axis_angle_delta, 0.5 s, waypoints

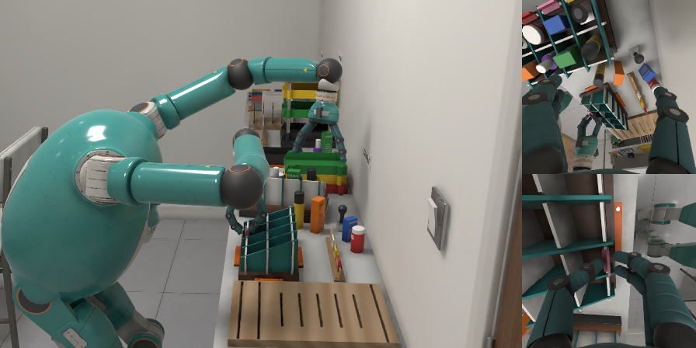R 394 -48 57, 0 0 -100, -100 1 0, 14, tips 0 -16 145, 12 15 146, -12 15 146. L 599 166 202, -8 -16 -98, 86 -51 1, 126, tips 0 75 145, 12 -74 147, -12 -74 146. Base. Camera 437 -1618 754, 0 94 -33, 100 1 2

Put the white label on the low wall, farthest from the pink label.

right position: 4.2 0.1 4.5; gripper: 1.2; thumb: 0.0 0.1 0.0; index: 0.0 -0.2 0.0; middle: 0.0 -0.1 0.0
left thumb: 0.0 0.0 0.0; index: 0.0 0.0 0.0; middle: 0.0 0.0 0.0
base: 0.0 0.0 0.0
